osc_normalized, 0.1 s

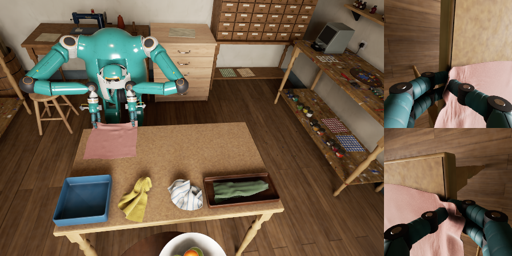R 346 -119 11, 46 -1 -89, -89 2 -46, 0, tips 0 -8 141, 12 7 143, -12 7 143. L 348 104 12, 47 -1 -88, 88 0 47, 0, tips 0 8 141, 12 -6 144, -12 -6 143. Base. Camera 1422 249 1000, -71 15 -69, 14 99 7

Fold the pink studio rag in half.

[-0.001, -0.001, 0.007, 0.000, 0.006, 0.000, 1.00, 0.000, -0.085, 0.043, 0.000, 0.073, 0.032, 0.000, 0.074, 0.032, 0.000, 0.000, 0.008, 0.001, 0.016, 0.001, 0.94, 0.000, -0.018, -0.010, 0.000, 0.018, -0.010, 0.000, 0.013, -0.010, 0.000, 0.000, 0.000]
